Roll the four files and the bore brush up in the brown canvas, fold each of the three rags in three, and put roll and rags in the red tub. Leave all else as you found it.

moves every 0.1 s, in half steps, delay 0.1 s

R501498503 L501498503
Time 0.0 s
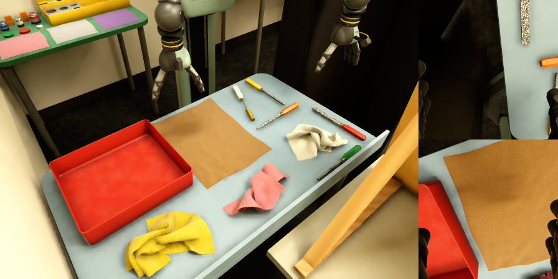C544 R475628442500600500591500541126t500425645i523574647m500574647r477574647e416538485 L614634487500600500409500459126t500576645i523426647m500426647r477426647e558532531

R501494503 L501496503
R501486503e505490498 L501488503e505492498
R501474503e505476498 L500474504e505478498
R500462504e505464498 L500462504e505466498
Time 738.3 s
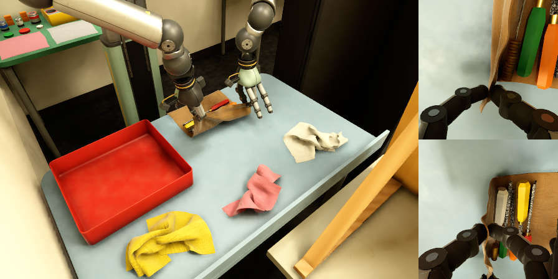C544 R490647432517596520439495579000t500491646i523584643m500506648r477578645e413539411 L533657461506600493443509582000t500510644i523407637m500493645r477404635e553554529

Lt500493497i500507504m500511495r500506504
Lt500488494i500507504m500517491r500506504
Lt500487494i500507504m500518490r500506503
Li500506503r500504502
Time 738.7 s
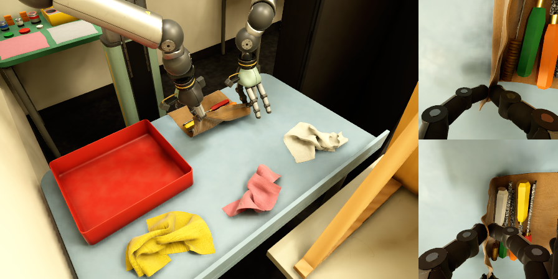C544 R490647432517596520439495579000t500491646i523584643m500506648r477578645e413539411 L533657461506600493443509582000t500509644i523415642m500494645r477412640e553554529

Lm500518491r500503501
Li500503501r500504502
Lr500504502
Lr500504502
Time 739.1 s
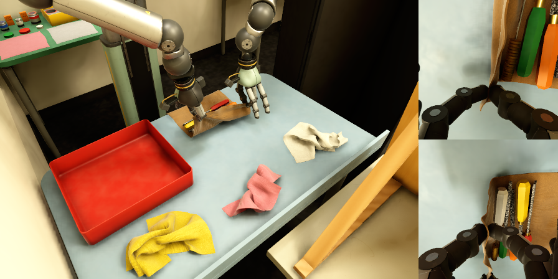C544 R490647432517596520439495579000t500491646i523584643m500506648r477578645e413539411 L533657461506600493443509582000t500509644i523421645m500494645r477418643e553554529

Lr500503501
R499500502
R502504497497500501500 L500500500
R507508490494500501500 L504504498498500499500r500501500
R510516481492502502500 L509508494497500498500e498498492
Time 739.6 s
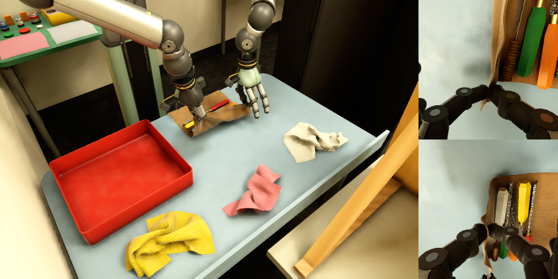C544 R490647431517597519439495579000t500491646i523584643m500506648r477578645e413540411 L533658461506600493443509582000t500509644i523422645m500494645r477422645e553554529

R516524472489502502500 L514512490495500497500
R521528468486502503500 L515512484495502497500
R523526465484502502500 L515512484493502496500
R523522465486502500500 L515510484493500496500
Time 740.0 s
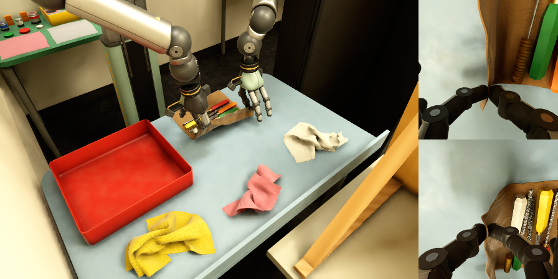C544 R494652425516598511440500580000t500491646i523584643m500506648r477578645e419541414 L536660458507599490444512582000t500509644i523422645m500494645r477423645e552554528

R519518467486502500500e536504519 L515510484493500496500
R516514472488502499500 L514508483493500496500
R517508475489502498500 L514506483494500494500
R514508478489502498500 L512504482494500494500
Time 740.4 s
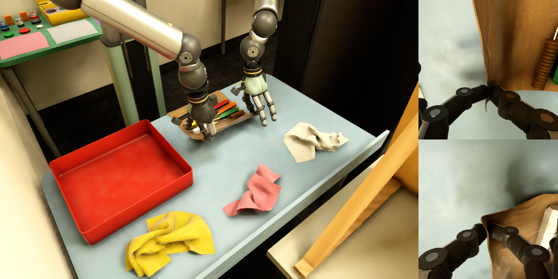C544 R499657418516599502441508581000t500491646i523584643m500506648r477578645e426543417 L539663454510598486444518581000t500509644i523422645m500494645r477423645e551555527

R514506478488502497500 L513504480492500494500
R514506478488500497500 L515502481492500494500
R513504477491500496500t500517492 L516502479492500494500
R513502480491502496500 L514500478493500496500
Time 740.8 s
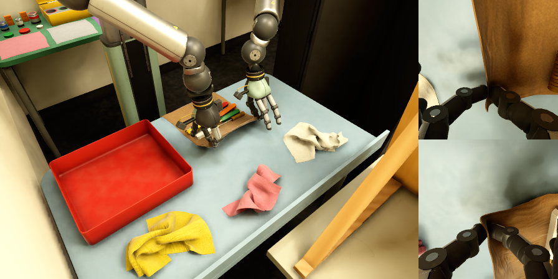C544 R502659413517598494442515580000t500491646i523584643m500506648r477578645e429544420 L543664450514597481445524580000t500509644i523422645m500494645r477423645e551555526

R512502482491502496500 L515500481493500496500
R512502479491500496500 L514498478493500496500
R512500479492500494500 L514498478494500494500
R514498478492502494500 L515496477493500493500e494496484
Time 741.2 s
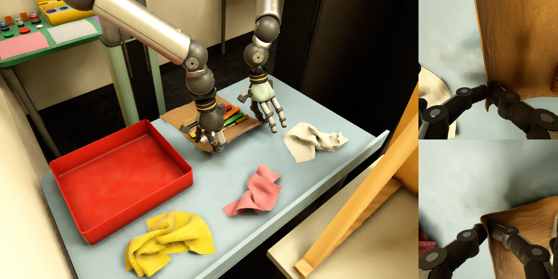C544 R505660409519597488443521580000t500491645i523584643m500506648r477578645e431545421 L546665445517596477446529579000t500509644i523422645m500494645r477423645e550556525

R514498478492502494500 L515498477492500494500
R514498478492500494500 L515498477492500494500
R512498479491500496500 L513498480493500496500
R510498481492500497500 L512498482493500496500
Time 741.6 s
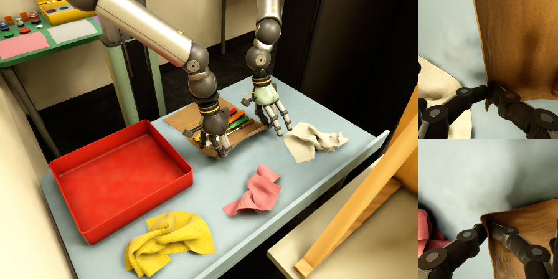C544 R509660403523595481445529578000t500491645i523584643m500506648r477578645e432546422 L550665439521593471447536577000t500509644i523422645m500494645r477423645e549556523

R508500484493500496500 L509498482495500497500
R507500490 L508498488497500498500
R502498494497502498500 L503496492497500498500
hold
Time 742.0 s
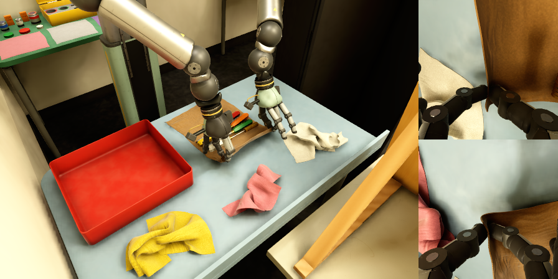C544 R512660399525594477445533577000t500491645i523584643m500506648r477578645e434546424 L553665435523592468448539576000t500509644i523422645m500494645r477423645e548556522

R497498501 L499498502
hold
hold
hold
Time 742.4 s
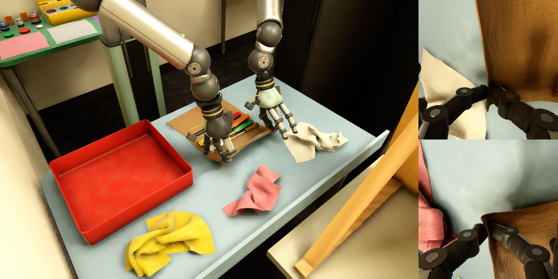C544 R512660399526594476446534577000t500491645i523584643m500506648r477578645e434547424 L553665435524591467448540576000t500509644i523422645m500494645r477423645e548556522

hold
L501498498498500499500
L504498493497500498500
R497498501 L508498488495500497500
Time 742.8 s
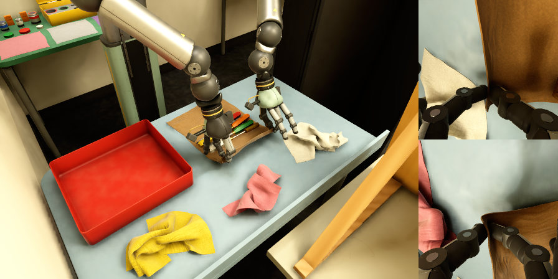C544 R512660399526594476446534577000t500491645i523584643m500506648r477578645e434547424 L554665434524591467449541575000t500509644i523422645m500494645r477423645e548556522

L510498485496500495500
R497498501 L510498488498500496500
L507496490497500498500
R496494502 L502494497
